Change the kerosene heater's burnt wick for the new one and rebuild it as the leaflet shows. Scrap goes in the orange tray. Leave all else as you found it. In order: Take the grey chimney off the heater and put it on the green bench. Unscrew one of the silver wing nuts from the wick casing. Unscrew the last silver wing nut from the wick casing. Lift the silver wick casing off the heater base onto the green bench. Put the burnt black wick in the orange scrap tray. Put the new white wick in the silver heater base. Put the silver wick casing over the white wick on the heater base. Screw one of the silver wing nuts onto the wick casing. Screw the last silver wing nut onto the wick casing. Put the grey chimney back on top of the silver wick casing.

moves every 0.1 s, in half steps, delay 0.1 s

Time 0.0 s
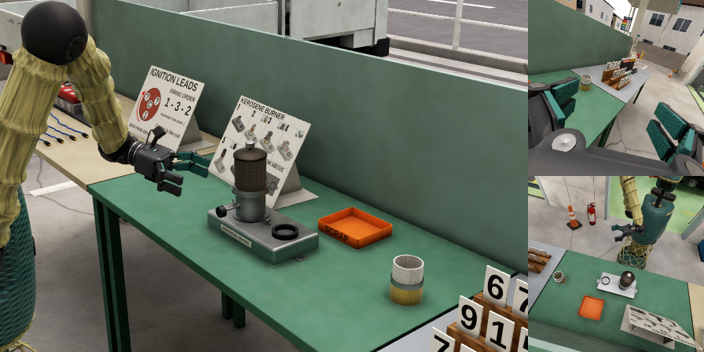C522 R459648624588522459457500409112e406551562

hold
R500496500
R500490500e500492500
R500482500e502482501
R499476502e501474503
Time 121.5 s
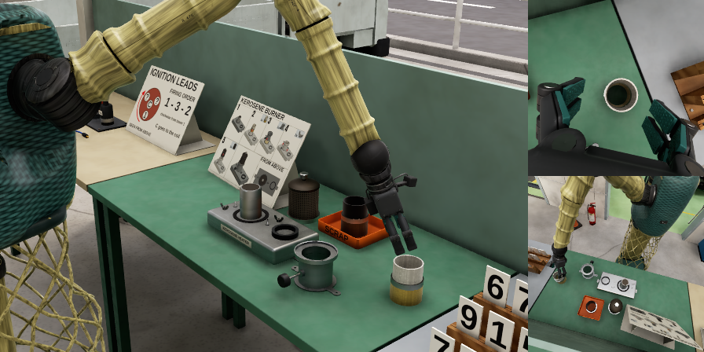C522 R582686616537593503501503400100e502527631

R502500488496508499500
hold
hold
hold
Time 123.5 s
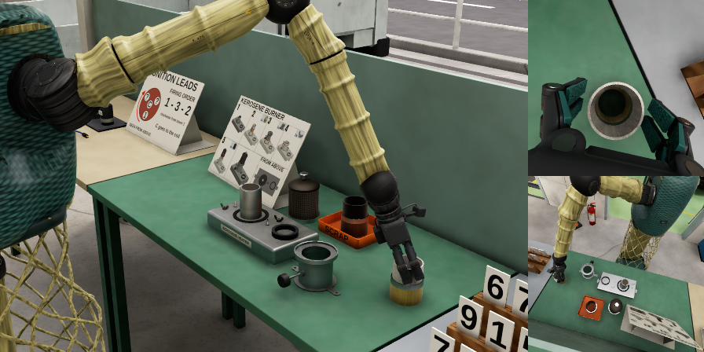C522 R588704615537593499497500400096e510544629

R500498500498502499460
R500500500498500499460
R497500501500500500460
R498500499502500501490
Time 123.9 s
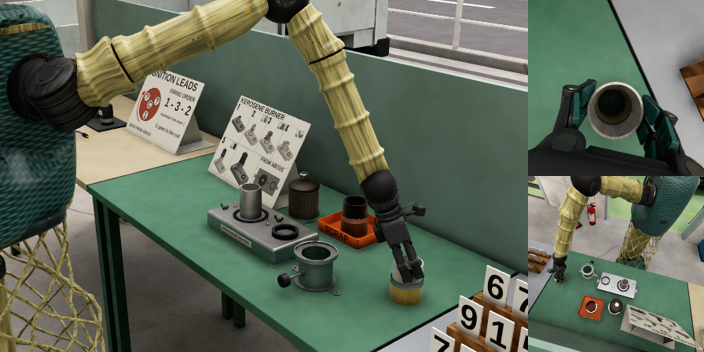C522 R588704615537593498497500400072e510544630

R500500500500500500490e499500496
R499500502500500500490e501500492
Re501500496
hold
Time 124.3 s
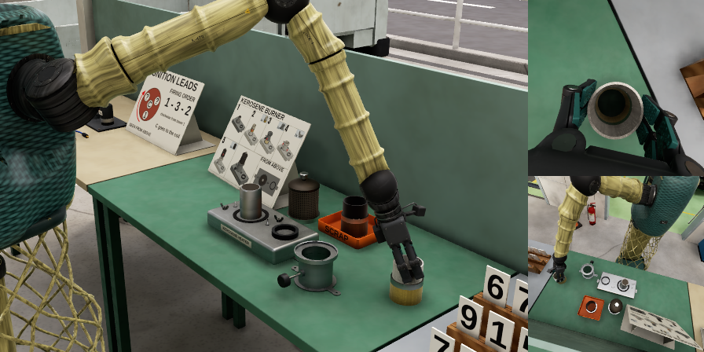C522 R588704615537593499496500400072e510544629

hold
hold
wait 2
R498478499
R495454502
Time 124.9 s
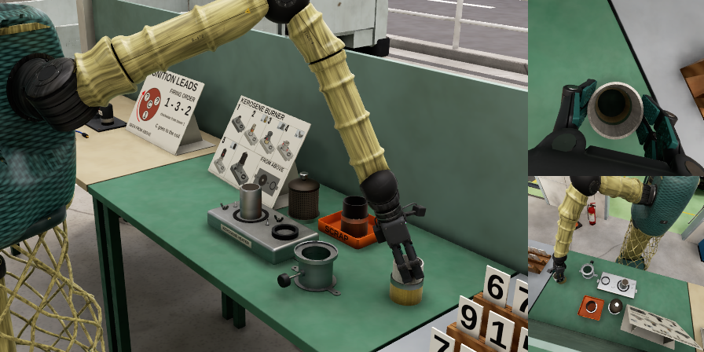C522 R588704615537593499496500400072e510543630

R486426516500496500500
R472410526497492501500
R455408537497488501500
R444414551499486502500
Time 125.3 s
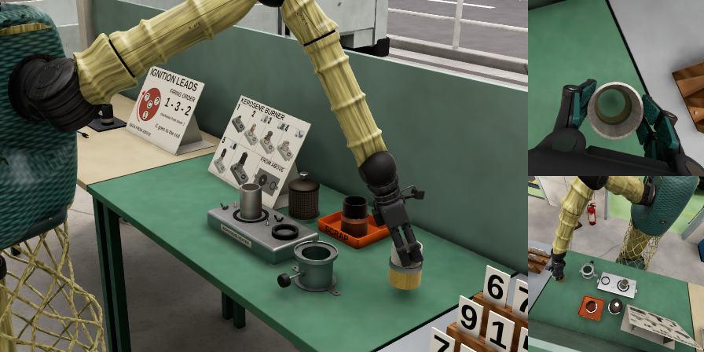C522 R584688618537593500500500400072e501529641

R441418556499484502500e443430535
R441422554499482502500e440434539
R441432556499482504500e436436537
R437440559499482504500e435440535
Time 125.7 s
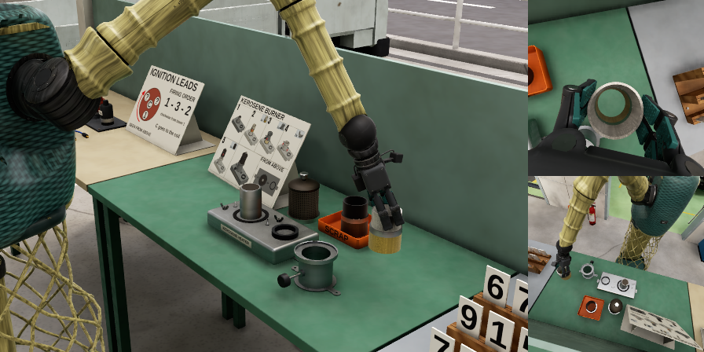C522 R572671630536593504513500401072e488513647

R433446566499480502500e436442531
R426452572501480503500e439446523
R421462574501482503500
R419476574499482502500
